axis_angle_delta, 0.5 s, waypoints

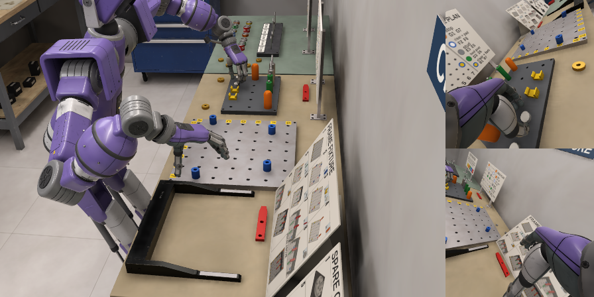R 388 -383 243, 14 10 -98, 81 56 17, 96, tips 15 -12 123, 21 106 124, 4 106 125, -13 107 122. L 355 520 30, 0 0 -100, -71 71 0, 36, tips 15 -21 124, 23 -72 125, 7 -73 126, -10 -41 66. Base. Camera 626 -1335 924, -15 82 -55, 99 15 -6

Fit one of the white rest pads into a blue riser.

right position: 0.0 0.0 -0.1; thumb: 0.0 0.0 0.0; index: 0.0 0.0 0.0; middle: 0.0 0.0 0.0; ring: 0.0 0.0 0.0
left position: 0.1 -0.1 -1.6; rotation: 0.09 -0.18 -0.98 0.8; gripper: 2.5; thumb: 0.0 -0.6 0.0; index: 0.0 0.5 0.0; middle: 0.0 0.7 -0.1; ring: 0.0 0.0 0.0
base: 0.0 0.0 0.0
